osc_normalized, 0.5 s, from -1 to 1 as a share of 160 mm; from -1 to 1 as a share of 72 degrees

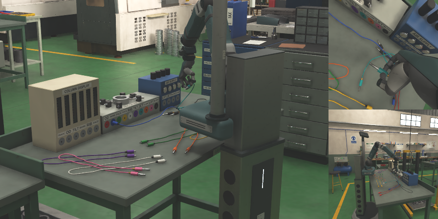R 438 -165 153, -65 -2 -76, 76 6 -65, 0, tips 18 40 104, 18 60 107, 7 45 62. Base. Camera -1358 1534 767, 73 -62 -28, -65 -76 0

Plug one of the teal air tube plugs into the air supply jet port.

[0.100, -0.035, -0.012, -0.043, -0.139, -0.491, 1.00, 0.000, 0.000, 0.000, 0.000, 0.000, 0.000, 0.000, 0.000, 0.000, 0.000, 0.000, 0.000]
